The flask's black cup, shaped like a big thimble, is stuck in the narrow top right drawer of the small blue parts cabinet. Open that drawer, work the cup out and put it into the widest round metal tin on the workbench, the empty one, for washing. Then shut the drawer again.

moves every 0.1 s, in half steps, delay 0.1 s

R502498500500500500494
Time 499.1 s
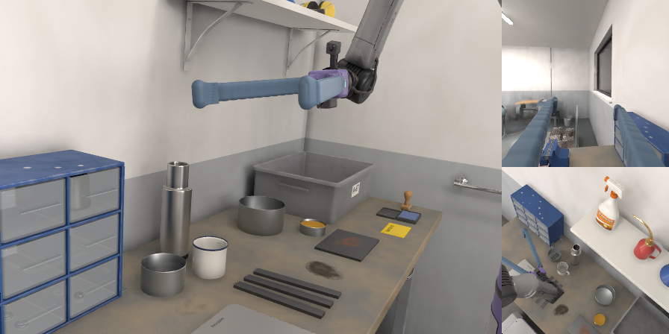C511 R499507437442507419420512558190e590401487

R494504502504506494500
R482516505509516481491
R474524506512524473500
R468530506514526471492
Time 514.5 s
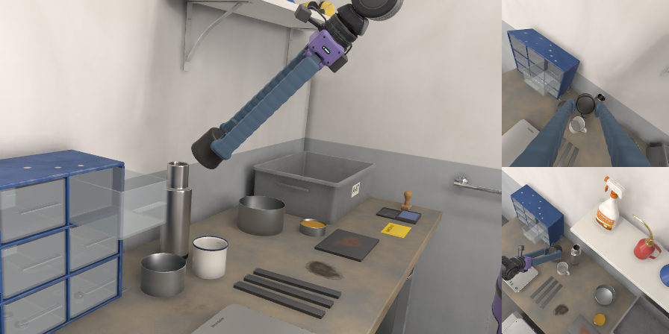C511 R491537503438572531514471595067e619378437

R547542603506518504500
R539544601506520500500
R537548602504520498500
R535550598504518498500
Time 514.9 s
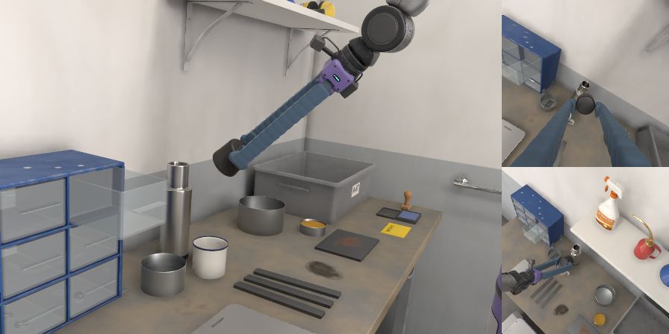C511 R501547524440569540525469592067e611381447

R535548596504518498500
R533546596502518498500
R531546598500518496500
R529544600495518492500
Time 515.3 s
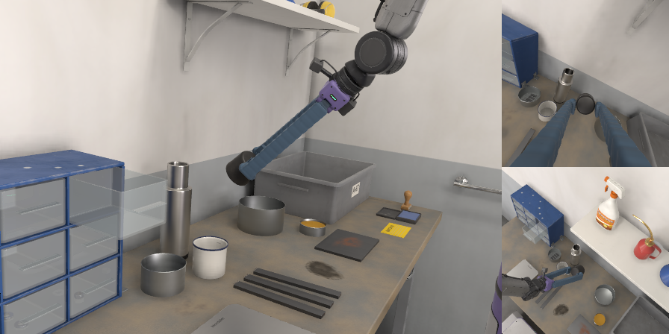C511 R508558544445569546535469588067e602386461

R527540600493516486500
R525534600489514485500
R523532601487514485500
R523534603487514485500
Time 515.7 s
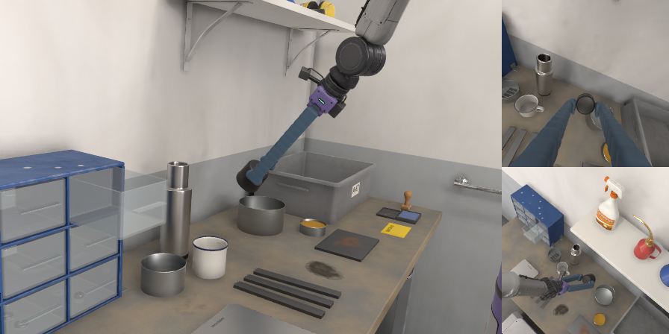C511 R514567565456578546542473587067e598392473

R521534601487514487500
R523530599487512487500
R525528594487510489500
R526524582489508493500
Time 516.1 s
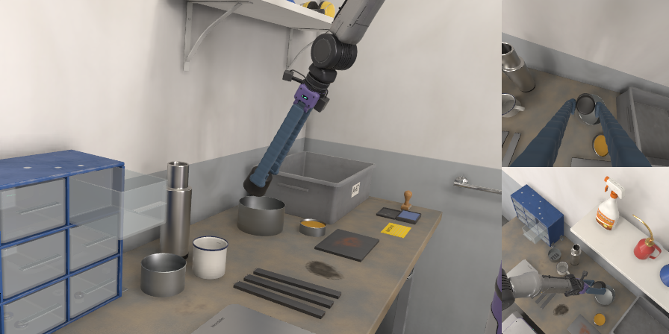C511 R517575586470587539546478586067e593399487

R520516561496506494500
R512508533500504496500
R509502513
R504498506502502500500
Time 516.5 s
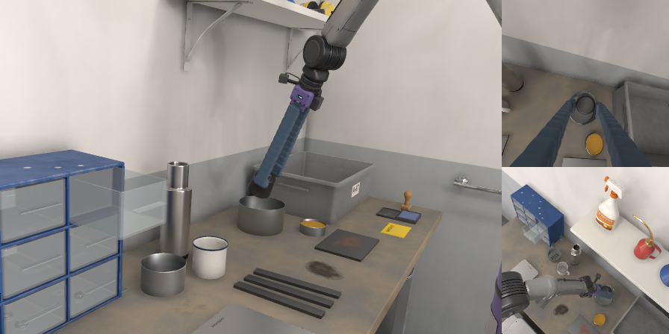C511 R520579597475590535549481585067e592406497

hold
hold
hold
hold
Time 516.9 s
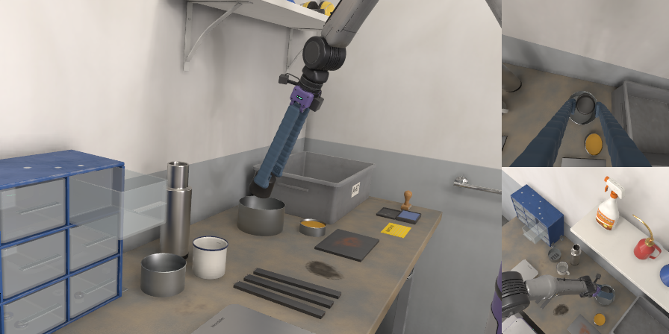C511 R521579598475590536549480585067e591406497

hold
hold
R500512502496500496500
R498530506489500493500
R497548512485500489500
